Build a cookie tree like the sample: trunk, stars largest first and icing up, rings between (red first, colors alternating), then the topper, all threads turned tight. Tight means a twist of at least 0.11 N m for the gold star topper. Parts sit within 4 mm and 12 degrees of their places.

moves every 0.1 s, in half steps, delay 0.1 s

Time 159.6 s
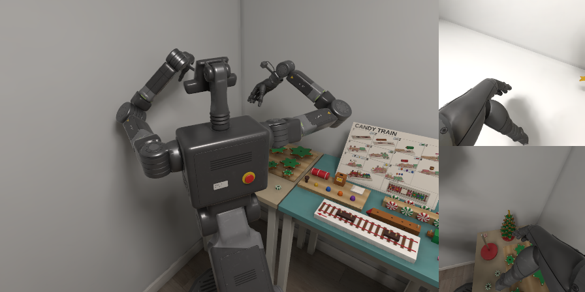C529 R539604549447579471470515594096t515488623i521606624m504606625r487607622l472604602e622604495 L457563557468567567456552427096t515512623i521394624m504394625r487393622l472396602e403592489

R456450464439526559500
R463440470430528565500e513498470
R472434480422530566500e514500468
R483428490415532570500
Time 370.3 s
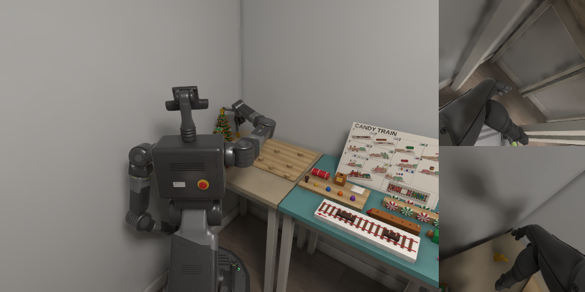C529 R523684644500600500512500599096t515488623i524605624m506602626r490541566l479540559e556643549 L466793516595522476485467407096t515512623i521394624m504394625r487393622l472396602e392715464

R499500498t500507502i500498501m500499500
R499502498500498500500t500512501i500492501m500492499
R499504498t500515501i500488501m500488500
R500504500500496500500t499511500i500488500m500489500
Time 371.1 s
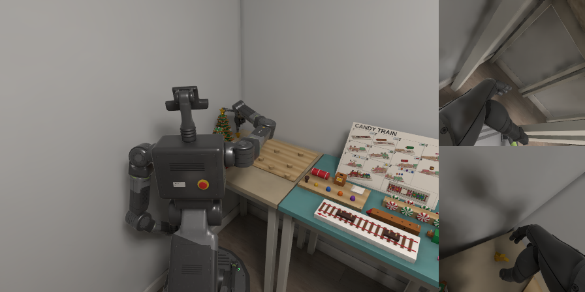C529 R523685644500600500510500600059t515511625i523585626m506586625r490541566l479540559e557644549 L466793516595522476485467407096t515512623i521394624m504394625r487393622l472396602e392715464

R500524500t500509500i500488500m500488500
R499532498t500509500i500488500m500488500
R499534498t500506500i500492500
R499532498t501509498i500495499m500495498r500500499
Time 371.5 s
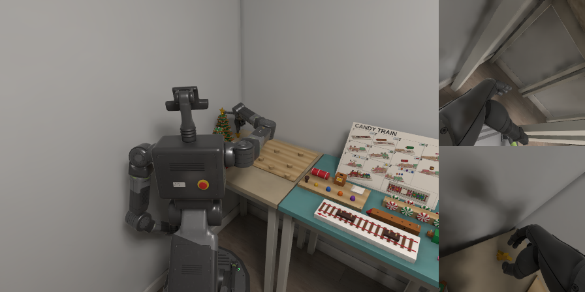C529 R523690644500600500510500600035t515522625i523572626m506572626r490541566l479540559e557645549 L466793516595522476485467407096t515512623i521394624m504394625r487393622l472396602e392716464

R500522500t500501500i500497500m500498500r500499500
R500512500t500502499i500497499m500498499
Rt501514496i499492498m500493498r500500498l500500499
R497502499t500501500i500499500m500499500r500501500l500500501
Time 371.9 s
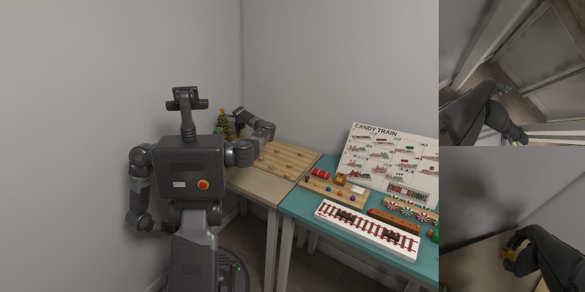C529 R524695644500600500510500600025t515527624i523566625m506567625r490540566l479540559e557647549 L466793516595522476485467407096t515512623i521394624m504394625r487393622l472396602e392716464

Rt500504499i500498500m500498500r500500499l500499500
Rt501510497i500494499m500494499r500500498l500500498
Rt500496502i501502501m500501501r500500501l501500500
Rt499493502l500500501
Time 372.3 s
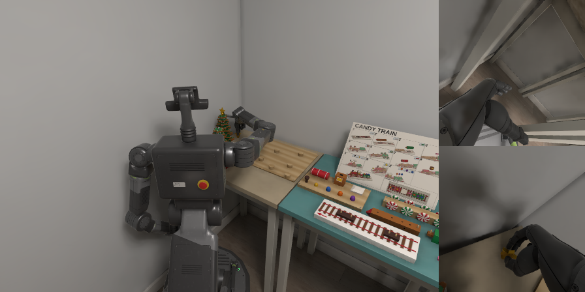C529 R523695644500600500510500600011t516535622i523561624m506563624r490540565l479539559e557648549 L466793516595522476485467407096t515512623i521394624m504394625r487393622l472396602e392716464

Rt499489503r500500502
R501496497t500496501i500502500
hold
R501496497
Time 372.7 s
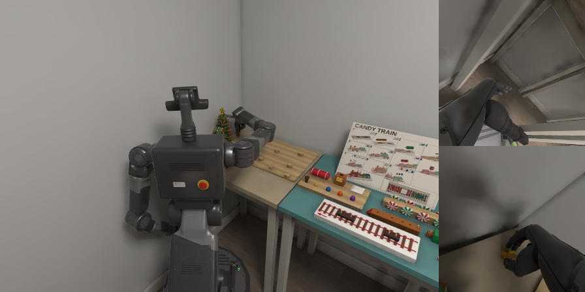C529 R523695644500600500510500600022t515528625i524565626m506565625r490540566l478539560e557648549 L466793516595522476485467407096t515512623i521394624m504394625r487393622l472396602e392716464

hold
R499498498
hold
Rt500507500i500495500m500495500
hold
Rt500506500i500495500m500495500
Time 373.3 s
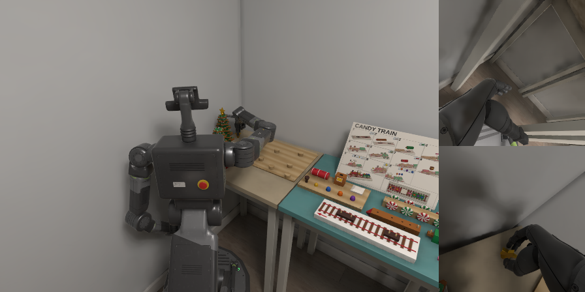C529 R523695643500600500510500600020t515529625i524564625m506565625r490540566l478539560e557648549 L466793516595522476485467407096t515512623i521394624m504394625r487393622l472396602e392716464

Rt500506500i500495500m500495500
Rt500505500i500495500m500495500
Rt500506500i500494500m500495500
Rt500503499i499499500m500499500
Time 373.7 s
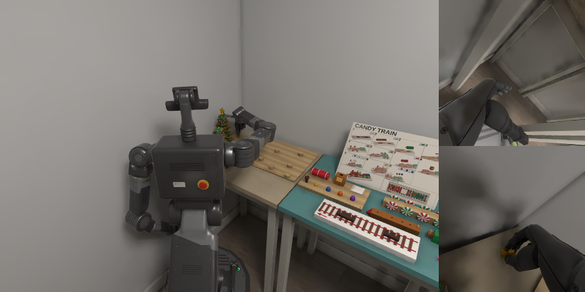C529 R523695643500600500510500600006t515537625i524557626m506558626r490540566l478539560e557648549 L466793516595522476485467407096t515512623i521394624m504394625r487393622l472396602e392716464

Rt501513495i498495498m500495497r500500498l501500499
Rt502523489i497490495m499490494r500500497l501500497
Rt503529486i497486493m499487492r500500497
Rt503527487m499487493r500500497l501500497
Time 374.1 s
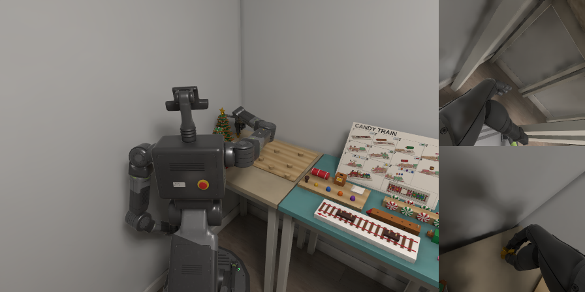C529 R524695643500600500510500600003t515539624i523557626m506557625r490540565l479539558e557648549 L466793516595522476485467407096t515512623i521394624m504394625r487393622l472396602e392716464

Ri498485494r500500497l501500497
R499490498t503526488r500500497
R499476498r500500497l500500498
R502450499500496500500i497486494r500500497l500500498
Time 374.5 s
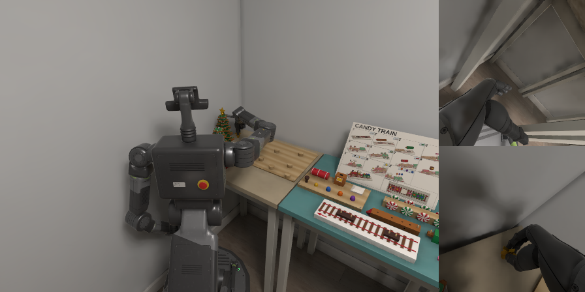C529 R523695643500600500510500600002t515540624i524557625m506557625r490540561l479539555e557648549 L466793516595522476485467407096t515512623i521394624m504394625r487393622l472396602e392716464

R504422498500492500500
R507396497502486499500e512450497
R510386493500478500500r499501498l500501499
R514382481500472500500
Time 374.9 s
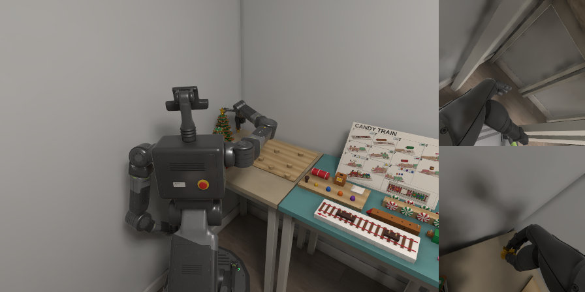C529 R524682643500600500505500600002t515540624i523557625m506556625r491540558l479539553e558642549 L466793516595522476485467407096t515512623i521394624m504394625r487393622l472396602e392716464

R512390462500466500500
R508402438500464500500r500502499l500501499
R502416419498464501500
R497428403498462501500e561480454
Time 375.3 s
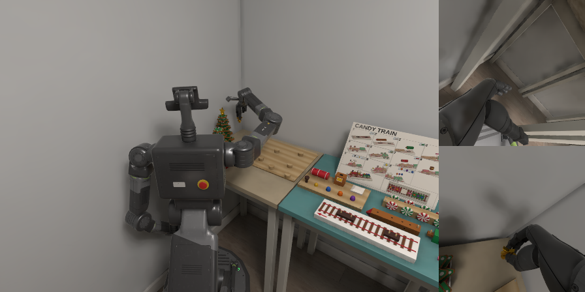C529 R526661637500600500484500599002t515540624i523557625m506556625r490541557l478540552e564634545 L466793516595522476485467407096t515512623i521394624m504394625r487393622l472396602e392715464

R494442396498462501500e561486450
R490448391498462501500
R482452392498464501500
R473452392498464501500
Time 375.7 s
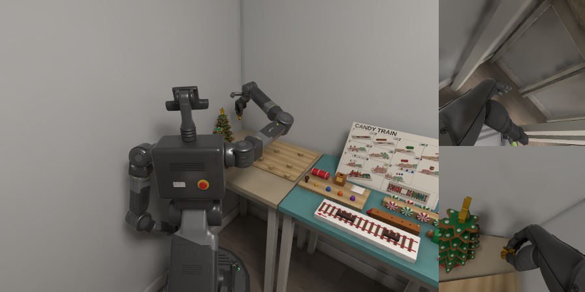C529 R526649617500600500459499591002t515540624i523557625m506556625r490542556l478541551e576631536 L466793516595522476485467407096t515512623i521394624m504394625r487393622l472396602e392715464

R465454393498462501500
R457456395497460499500
R447458399499460498500e513486484
R441460404499462498500e505480491
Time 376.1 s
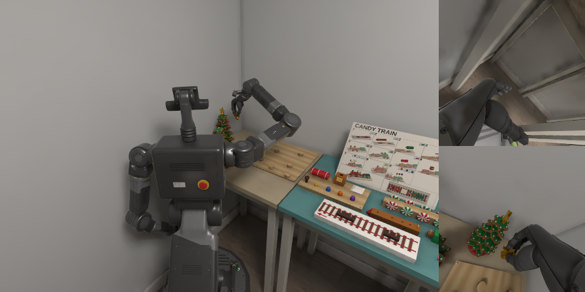C529 R520640596500600501438499578002t515540624i523557625m506556625r490542556l478541551e582630529 L466793516595522476485467407096t515512623i521394624m504394625r487393622l472396602e392715464

R435462404500464500500
R433468407498464501500
R431472406498464501500
R430478408498466501500
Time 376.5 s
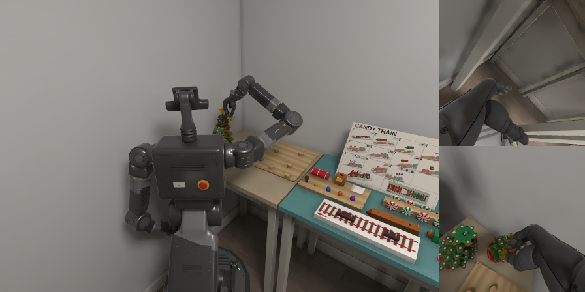C529 R508633578501600502420499560002t515540624i523557625m506556625r490542556l478541551e582626529 L466793516595522476485467407096t515512623i521394624m504394625r487393622l472396602e392716464

R429486411496468502500
R441498430496474502500
R460508452496482502500
R479514476498492501500e500500500
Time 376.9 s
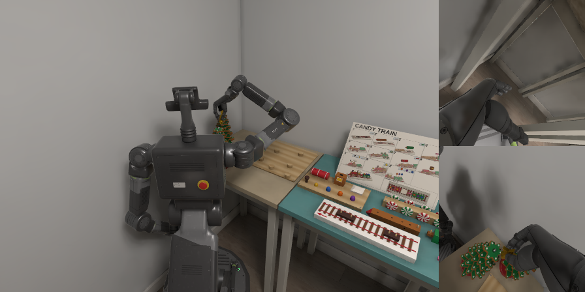C529 R495630561500600501409500542002t515540624i523557625m506556625r490542556l478541551e579625532 L466793516595522476485467407096t515512623i521394624m504394625r487393622l472396602e392716464

hold
R497502499
hold
hold
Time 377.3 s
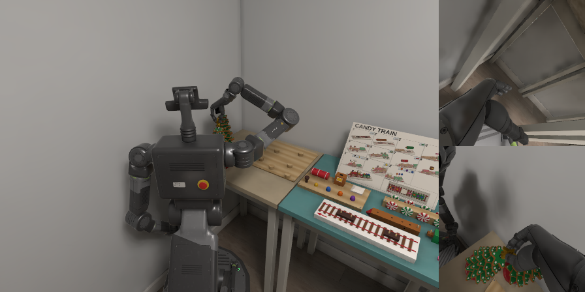C529 R493632557500600500408500538002t515540624i523557625m506556625r490542556l478541551e579624532 L466793516595522476485467407096t515512623i521394624m504394625r487393622l472396602e392715464

hold
hold
R499500503t502526488m499488494r500501499l500501500
R497500503
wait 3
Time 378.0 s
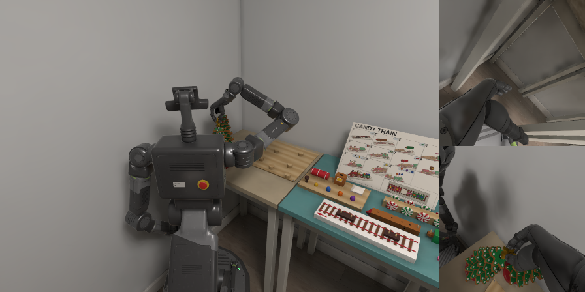C529 R493632558500600500408500539002t515540624i523557625m505557625r490543556l478542551e578624532 L466793516595522476485467407096t515512623i521394624m504394625r487393622l472396602e392715464

R500500500499500507500
R503504501500500515500
R503506501
R501506502
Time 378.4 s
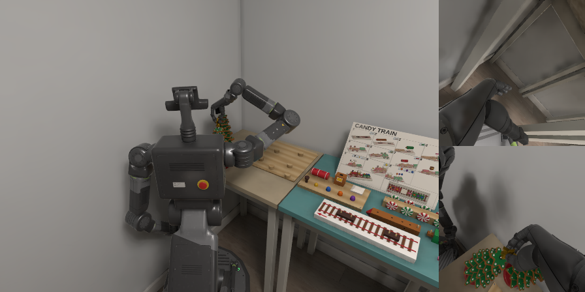C529 R493632558494600500408494539002t515540624i523557625m505557625r490543556l478542551e580626531 L466793516595522476485467407096t515512623i521394624m504394625r487393622l472396602e392715464

R498506501
R498510501
R498510501
R498508501500502500500
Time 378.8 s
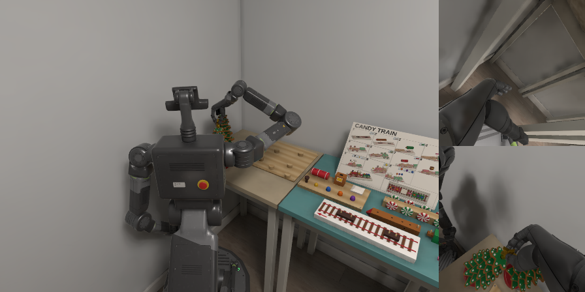C529 R493634558493600500408493539002t515540624i523557625m505557625r490543556l478542551e581628530 L466793516595522476485467407096t515512623i521394624m504394625r487393622l472396602e392715464

R498504501500514500500
R500500500500530500500
R499500498500540500500
R500500500500542500500
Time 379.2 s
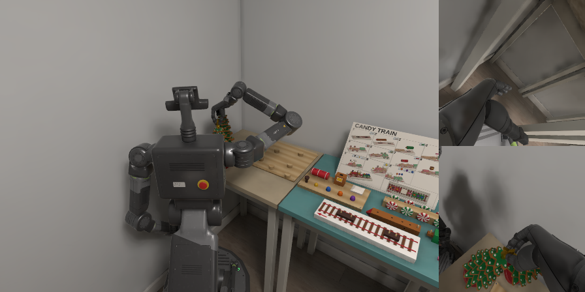C529 R493635558493600501414493550002t514540624i523557625m505557625r490543556l478542551e582628529 L466793516595522476485467407096t515512623i521394624m504394625r487393622l472396602e392715464

R500500500500540500500
R500500500500540500500
R500500500500542500500
R498498501500542500500
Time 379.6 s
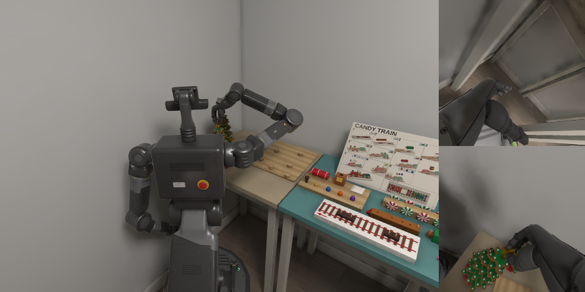C529 R493635558493600503431493572002t514540624i523557625m505557625r490543556l478542551e582624528 L466793516595522476485467407096t515512623i521394624m504394625r487393622l472396602e392715464

R498498501500542500500
R498498501500538500500e488468503
R500498500500524500500
R500498500500510500500
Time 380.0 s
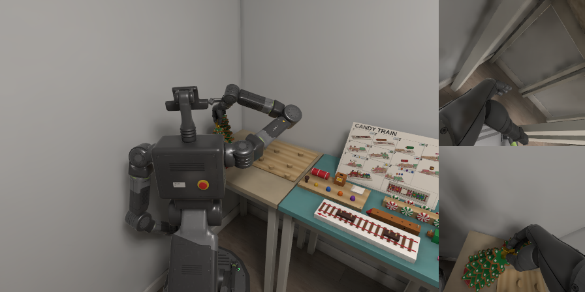C529 R492635558494600505453493588002t514540624i523557625m505557625r490543556l478542551e580617528 L466793516595522476485467407096t515512623i521394624m504394625r487393622l472396602e392716464

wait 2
R500500500t502519492i498489495m500490495
Rt500507498i500496499m500496499
Rt500499500i500501500m500501500
R499500503499500498500t500499500i500501500m500501500
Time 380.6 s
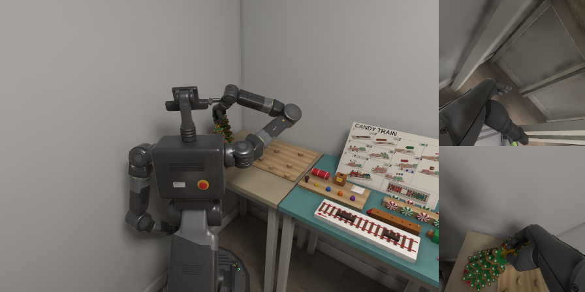C529 R492635558494600505454493588004t514539624i524557625m505558625r490543556l478542551e580617528 L466793516595522476485467407096t515512623i521394624m504394625r487393622l472396602e392715464

R496500506498500494500t500498500i499502500m500502500
R492502512496500491500t500498500i500502500m500502500
R486502517495500493500t500493500i500505500m500505500r500499501l500499501
R481504521494500496500t500487500i500510500m500511500r500499502l500500503
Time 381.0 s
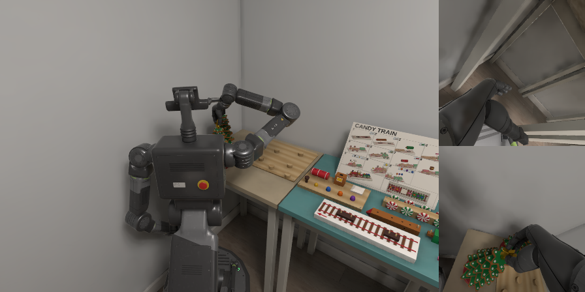C529 R492635558498600503454496588011t514534625i523560625m505560625r490543556l478542551e578616530 L466793516595522476485467407096t515512623i521394624m504394625r487393622l472396602e392715464

R475504522495500498500t501482499i500515500m501515500r500498506l500499504
R470504522497500497500t503478498i500518500m501517500r500499504l501497504
R462500519497494499500t503476497i501518500m501518500r500497504l501498505
R458498518499490498500t502477497i501515500m501515500r500498503
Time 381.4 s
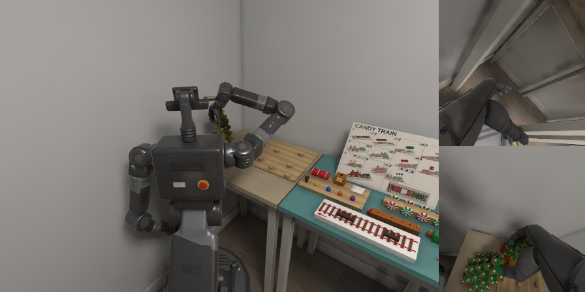C529 R486635563500600500453500588059t516507623i523581626m506581626r490540561l478539556e572615536 L466793516595522476485467407096t515512623i521394624m504394625r487393622l472396602e392716464

R463498525500486500500t500493500i500508500m500508500r500499503
R475500533500486500500t499504502l500500502
R493500538501484502500t499510502r500500502
R510500537500484500500t498510502r500500502
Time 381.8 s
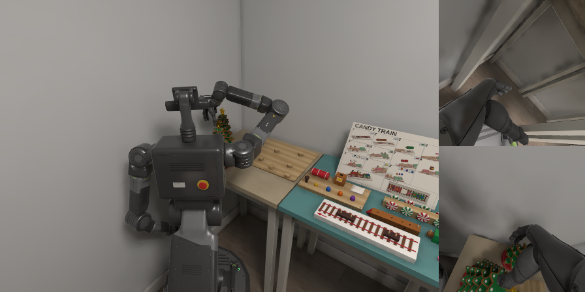C529 R481635567500600500445501584076t516498623i523589626m506589626r490539564l478539559e568615539 L466793516595522476485467407096t515512623i521394624m504394625r487393622l472396602e392715464

R523500529501484502500t498508501r500501501
R532500514500484500500r500501501
R538500497500484500500t497503500
R535498480500484500500t497500500
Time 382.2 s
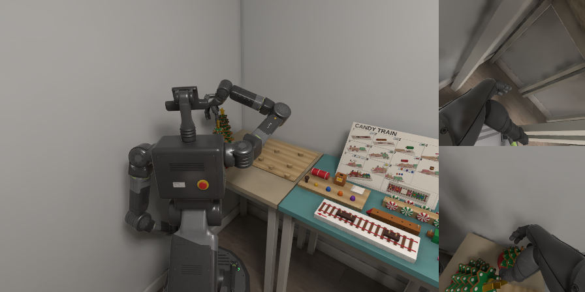C529 R485636572500600500437501577066t516508625i523589626m506589626r490540566l478539560e570619538 L466793516595522476485467407096t515512623i521394624m504394625r487393622l472396602e392715464

R522498466500484500500
R510500457500484500500t499496500
R491500454500484500500t500495499e510494489
R476500460500486500500t501495499e500494500
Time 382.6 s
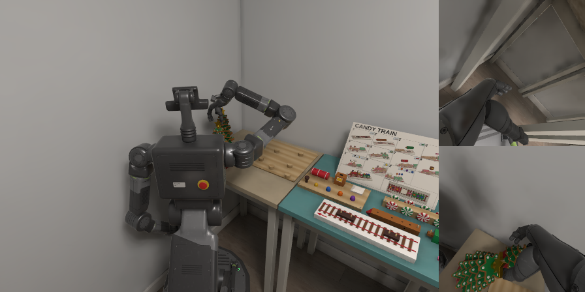C529 R489636565500600500429500570065t513508625i523589626m506589626r490540566l478539560e575622534 L466793516595522476485467407096t515512623i521394624m504394625r487393622l472396602e392715464

R461498471500486500500t502495499e480490515
R452500486500484500500t503497500
R451498504500484500500t504499500
R460498519500486500500
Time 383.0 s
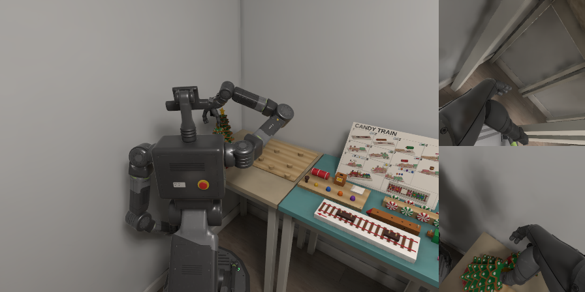C529 R482636560500600500422500562073t513501624i523589626m506589626r490540566l478539560e573620536 L466793516595522476485467407096t515512623i521394624m504394625r487393622l472396602e392715464

R474500531500486500500t503503501
R488500538500484500500
R507500536500484500500t500504501
R522500530500484500500t498504500
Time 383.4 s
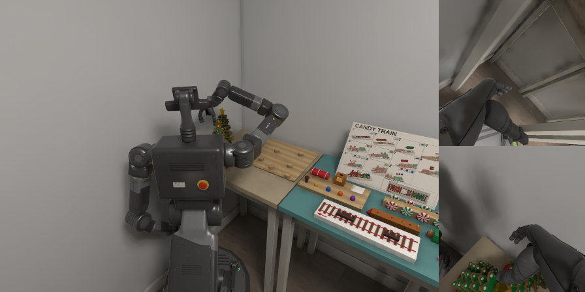C529 R478636566500600500416500554072t518502624i523589626m506589626r490540566l478539560e568621541 L466793516595522476485467407096t515512623i521394624m504394625r487393622l472396602e392715464

R534500514500486500500t497503500
R539500499500484500500t496501500
R538500481500484500500
R530500468500484500500t497498499
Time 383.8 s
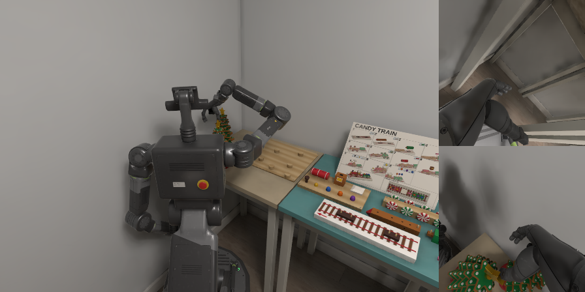C529 R484636567500600500411500545066t516508625i523589626m506589626r490540566l478539560e571624539 L466793516595522476485467407096t515512623i521394624m504394625r487393622l472396602e392715464

R512498458500484500500t498496499
R496498451498484501500t500496499
R479498457498486501500t501496500
R466500467500486500500t503497500
